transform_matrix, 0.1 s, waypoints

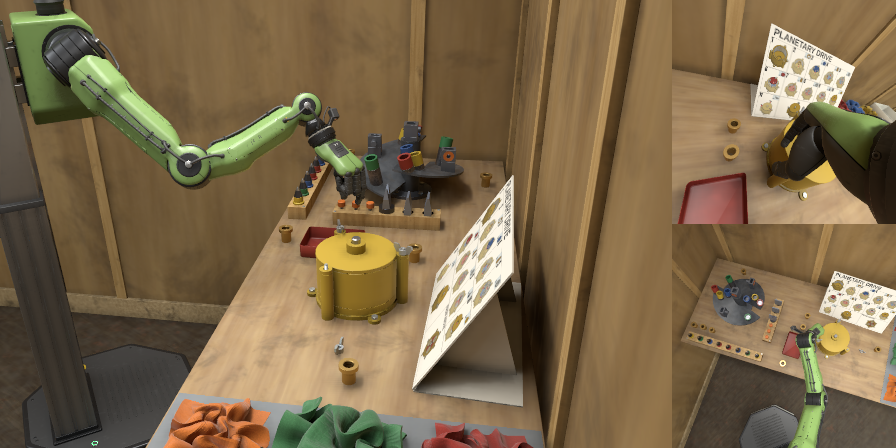R 577 -480 186, 9 4 -100, 32 -95 -1, 15, tips 15 26 125, 15 68 126, 6 44 74, -10 40 66. Base. Camera -54 -1700 782, 39 81 -44, 89 -45 -2
matrix: 0.943 0.322 0.089 0.577 0.319 -0.947 0.043 -0.480 0.098 -0.012 -0.995 0.186; gripper: 0.015; thumb: 0.015 0.026 0.125; index: 0.015 0.068 0.126; middle: 0.006 0.044 0.074; ring: -0.010 0.040 0.066
base: 0.000 0.000 0.000

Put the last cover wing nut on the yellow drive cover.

matrix: 0.947 0.309 0.090 0.578 0.306 -0.951 0.043 -0.480 0.098 -0.013 -0.995 0.186; gripper: 0.014; index: 0.014 0.068 0.126
base: 0.010 0.000 -0.046
